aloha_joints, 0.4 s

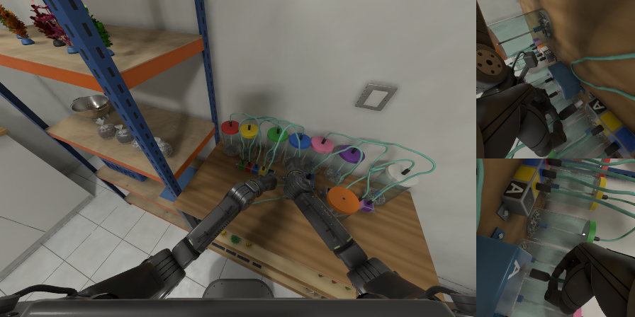R joints 11 25 -27 98 -33 -51 0, 582 -274 108, 49 -72 -49, 85 51 12, 0, tips 15 31 91, 16 44 93, 5 38 52, -8 36 47, -18 36 43. L joints 15 1 -45 92 11 -34 -79, 519 -123 115, 91 -9 -39, 14 98 10, 0, tips 15 -30 90, 16 -44 92, 5 -38 53, -9 -36 47, -18 -35 43. Torso joints 854. Base. Head 0 49. Camera 131 -2 672, 66 0 -75, 0 -100 0
[0.268, 0.020, -0.791, 1.608, 0.190, -0.588, -1.381, 0.00, 0.015, -0.030, 0.090, 0.016, -0.044, 0.092, 0.005, -0.038, 0.053, -0.009, -0.036, 0.047, -0.018, -0.035, 0.043, 0.190, 0.442, -0.478, 1.717, -0.570, -0.884, -0.005, 0.00, 0.015, 0.031, 0.091, 0.016, 0.044, 0.093, 0.005, 0.038, 0.052, -0.008, 0.036, 0.047, -0.018, 0.036, 0.043, 0.854, 0.000, 0.000, 0.000, -0.001, 0.849]

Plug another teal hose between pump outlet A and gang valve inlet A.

[0.270, 0.019, -0.791, 1.604, 0.191, -0.587, -1.381, 0.00, 0.019, -0.054, 0.072, 0.022, -0.021, 0.071, 0.005, -0.037, 0.053, -0.009, -0.036, 0.047, -0.018, -0.036, 0.043, 0.187, 0.433, -0.479, 1.688, -0.590, -0.863, 0.014, 0.00, 0.017, 0.047, 0.080, 0.020, 0.027, 0.079, 0.005, 0.038, 0.052, -0.008, 0.037, 0.047, -0.018, 0.036, 0.043, 0.854, 0.000, 0.000, 0.000, 0.001, 0.848]
